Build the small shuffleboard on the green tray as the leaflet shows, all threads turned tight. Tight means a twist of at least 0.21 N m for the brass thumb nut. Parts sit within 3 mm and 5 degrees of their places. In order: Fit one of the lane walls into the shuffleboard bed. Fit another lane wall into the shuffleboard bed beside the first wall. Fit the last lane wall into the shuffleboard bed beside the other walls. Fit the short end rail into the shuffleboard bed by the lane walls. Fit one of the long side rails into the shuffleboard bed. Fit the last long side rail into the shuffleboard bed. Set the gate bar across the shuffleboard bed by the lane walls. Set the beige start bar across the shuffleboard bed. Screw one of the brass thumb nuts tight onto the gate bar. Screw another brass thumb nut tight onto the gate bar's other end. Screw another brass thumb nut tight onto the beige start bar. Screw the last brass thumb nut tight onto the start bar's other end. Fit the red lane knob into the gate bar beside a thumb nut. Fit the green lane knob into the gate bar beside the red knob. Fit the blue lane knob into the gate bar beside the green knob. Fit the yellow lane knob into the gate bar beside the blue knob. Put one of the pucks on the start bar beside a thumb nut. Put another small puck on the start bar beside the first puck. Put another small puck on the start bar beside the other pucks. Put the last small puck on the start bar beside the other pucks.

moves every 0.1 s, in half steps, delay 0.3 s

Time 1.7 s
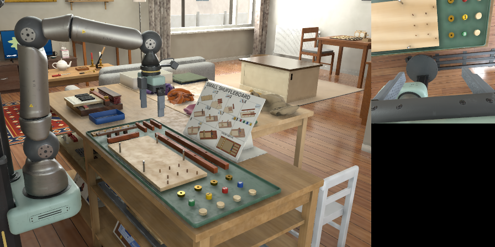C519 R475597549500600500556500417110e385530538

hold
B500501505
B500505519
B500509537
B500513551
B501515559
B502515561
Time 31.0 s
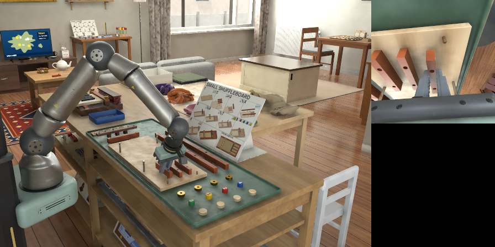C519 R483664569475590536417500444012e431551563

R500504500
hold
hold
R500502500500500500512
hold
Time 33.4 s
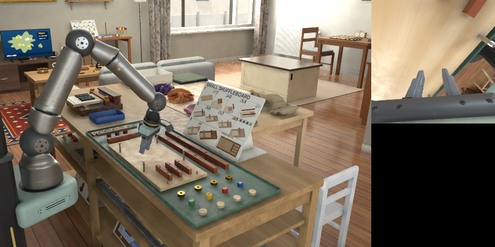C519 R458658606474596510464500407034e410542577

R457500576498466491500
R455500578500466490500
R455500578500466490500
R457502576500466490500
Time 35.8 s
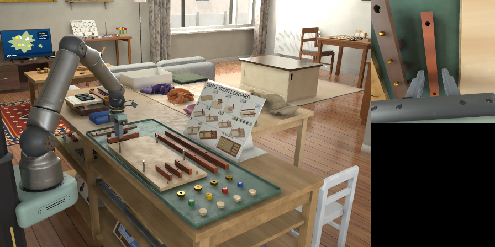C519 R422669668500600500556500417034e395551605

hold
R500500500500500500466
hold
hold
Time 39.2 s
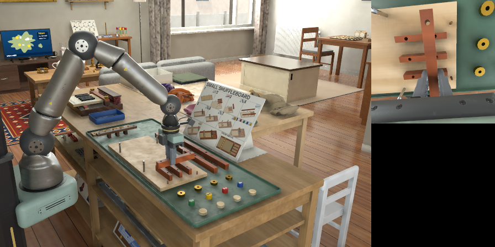C519 R491656565500600500556501417017e417542563

hold
hold
R501506502499502498500
R503512500
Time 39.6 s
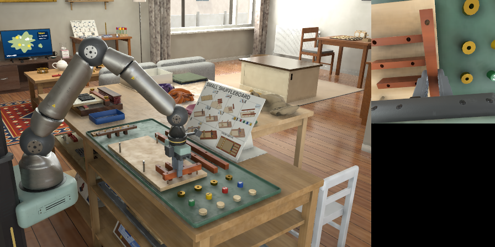C519 R496662558500600500556500417017e426547560

R501516502
R501518502
R500520500
R500518500
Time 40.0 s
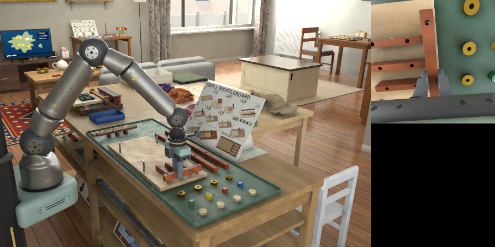C519 R496664558501600500556499417017e426547561

R500512500
hold
hold
R500506500500500500512
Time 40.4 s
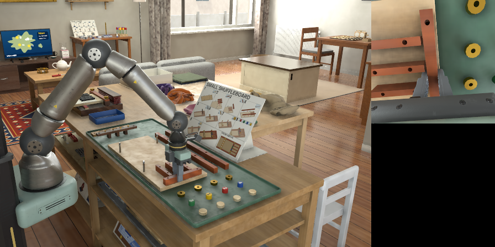C519 R497668558501600500556500417017e428549561

hold
hold
hold
hold
hold
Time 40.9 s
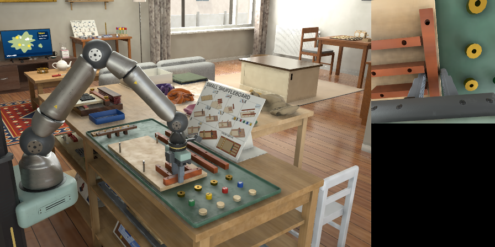C519 R497669558500600500556500417029e429549561

R500470500
R501444504500504500500
R502440533500522500500
R509450566500542500507
R510466584500554500500
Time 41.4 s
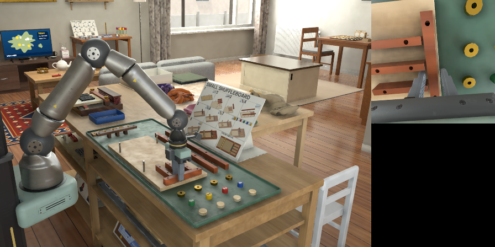C519 R497664558501600500555500417029e427548561

R510482592500560500500
R513494595500562500500
R513498595500564500500
R511500596501564502500
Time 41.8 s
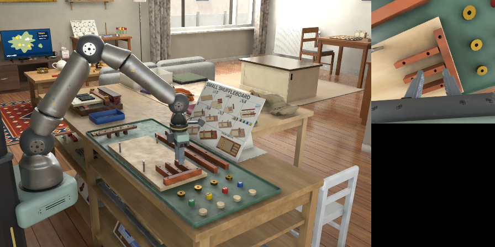C519 R498654573501600500524500403036e422546567

R512500598500564500500
R513500595500564500500
R511502596502564499500
R511504596502564499500
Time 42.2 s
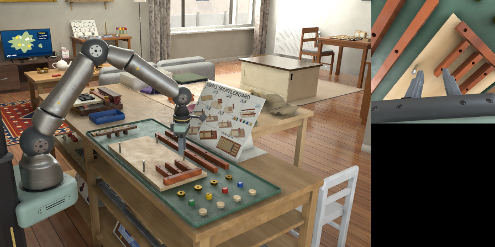C519 R500654595500600499475499403036e423550580

R512506593502560499500
R510510574500550500500
R507510557500538500500
R505508531502520499500
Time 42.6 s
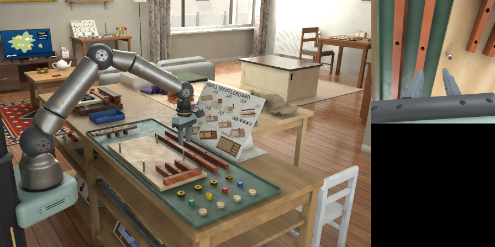C519 R503654616500600500432500426036e423557593

R502504509502506499500
hold
hold
R491522512
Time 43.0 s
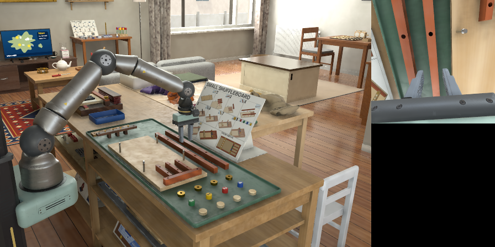C519 R504656627500600500417500444036e424563601

R483546520500498500500
R484556519
R489556513
R496546508
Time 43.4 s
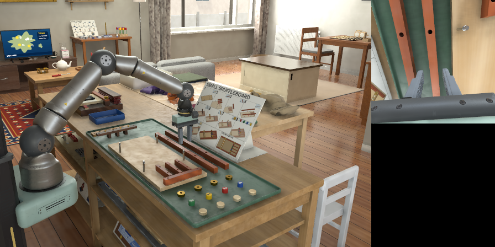C519 R503660628500600500417500444036e424564602

R497532502
R499516498
hold
hold
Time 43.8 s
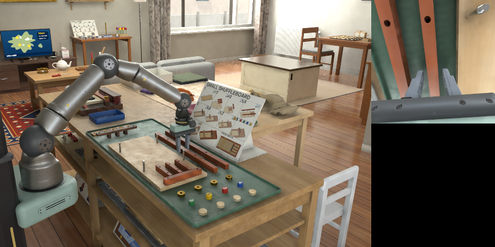C519 R501671631500600500417500444036e425568605

R500500500500500500464
hold
hold
hold
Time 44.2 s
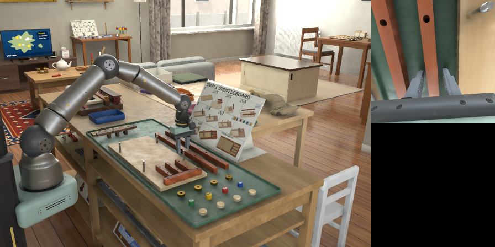C519 R501672631500600500417500443035e426569605

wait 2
R500474500
R499448498
R494428495
R486424491
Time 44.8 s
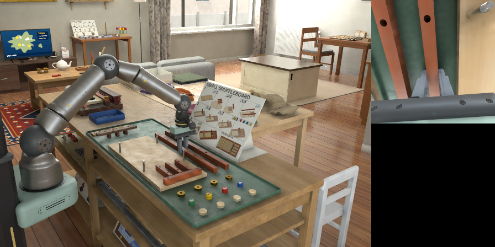C519 R500671631500600500417500444019e426569605

R465436479e458454484
R448458466
R451486467
R464506474
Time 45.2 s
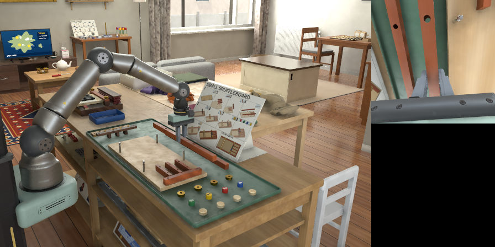C519 R498656629501600500418500443019e421562602

R481510487
hold
hold
hold
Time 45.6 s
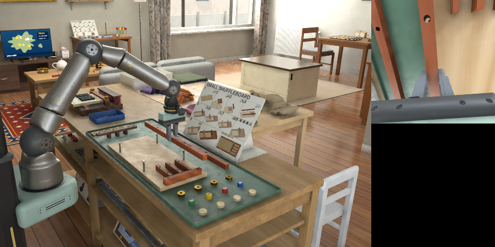C519 R488654622500600500418500443019e412553598

R500504500
R500510503
R500514503
R500514500
hold
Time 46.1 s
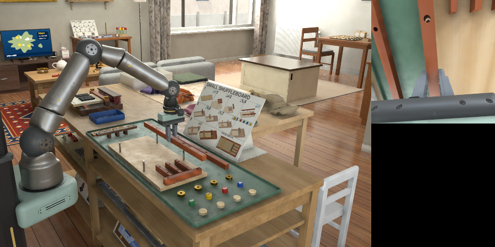C519 R488654622500600500418500443019e412553598

R500504500
hold
hold
R500514500
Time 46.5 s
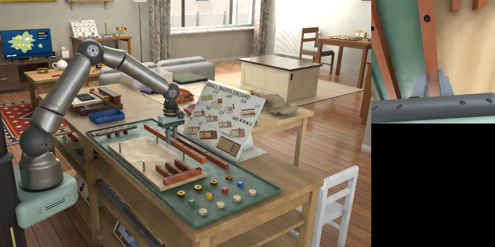C519 R488657622500600500417500444019e413554598

R500530500
R502538499
R500536500
R500530500
